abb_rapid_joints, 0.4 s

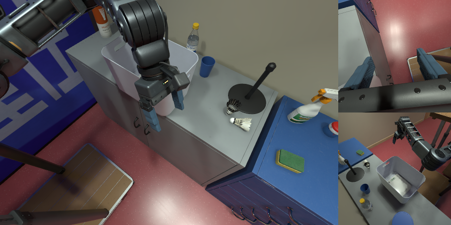R joints 0 103 76 114 76 74 -22, 545 -457 1167, -12 -38 -92, -99 10 9, 86. Torso joints 340. Camera 368 -573 1538, 43 27 -86, 58 -81 3
MoveAbsJ [0.2,102.7,76.1,113.9,76.3,73.8,-22.4], vmax, fine, tool0;
g_MoveTo 86.0;
Set_torso [339.5];

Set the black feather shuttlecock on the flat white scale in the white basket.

MoveAbsJ [3.1,106.7,83.5,107.3,84.1,74.2,-33.9], vmax, fine, tool0;
